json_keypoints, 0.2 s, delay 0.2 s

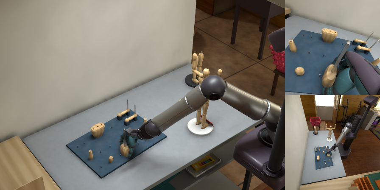R 535 459 37, 7 35 -93, 98 -19 0, 50, tips 15 2 124, 15 91 126, 7 43 74, -10 40 66, -21 39 60. Base. Camera -703 1328 1517, 62 -49 -61, -62 -79 0
{"arm": {"points": [526.0, 416.1, 149.0, 500.1, 465.5, 37.0, 569.2, 451.8, 37.2], "thumb": [14.9, 1.9, 124.2], "index": [15.1, 91.3, 125.5], "middle": [6.6, 43.3, 73.9], "ring": [-9.6, 39.9, 66.1], "little": [-21.4, 38.7, 59.8]}, "base": [0.0, 0.0, 0.000]}

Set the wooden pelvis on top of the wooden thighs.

{"arm": {"points": [525.9, 416.4, 149.0, 505.7, 464.7, 37.1, 563.5, 453.3, 37.2], "thumb": [15.0, 11.2, 124.3], "index": [15.1, 84.3, 125.5], "middle": [6.6, 44.1, 73.3], "ring": [-9.7, 39.9, 65.6], "little": [-21.2, 38.6, 59.8]}, "base": [0.2, 0.0, 0.000]}
